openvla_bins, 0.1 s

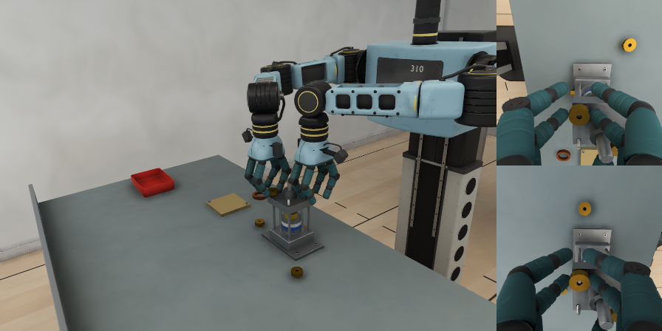R 49 53 907, 7 93 37, 82 -26 51, 10, tips 19 -15 129, 19 11 128, -19 19 131, -19 -18 131. L 153 64 859, 6 93 37, -84 25 -49, 25, tips 18 21 131, 19 -20 131, -19 -21 131, -19 21 131. Base. Camera 530, -6 -93 -37

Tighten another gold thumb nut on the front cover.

127 129 125 125 87 111 58 128 128 128 128 128 128 128 128 128 128 128 128 130 127 130 126 89 112 60 128 128 128 128 128 128 128 128 128 128 127 128 128 128 128
